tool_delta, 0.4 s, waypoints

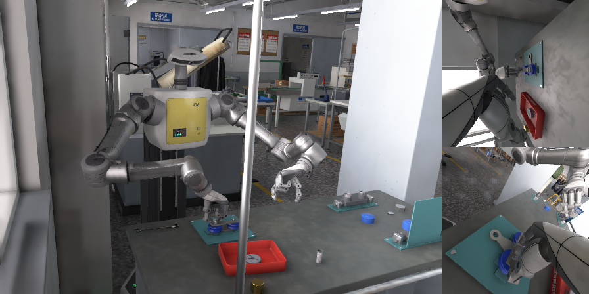R 4 628 1262, -2 100 -1, 87 2 49, 5, tips 17 35 122, 19 66 124, 7 47 78, -11 44 70. L 271 526 1270, -11 64 -76, 99 4 -10, 43, tips 12 -10 134, 16 -91 135, 7 -47 80, -11 -43 71. Camera 678, 1 25 97, 100 -4 0

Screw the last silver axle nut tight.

R498500498498500390501t500500500i500501500m500500502r500500501 L500500500500500500501t500501500i500499500m500500500r500500500
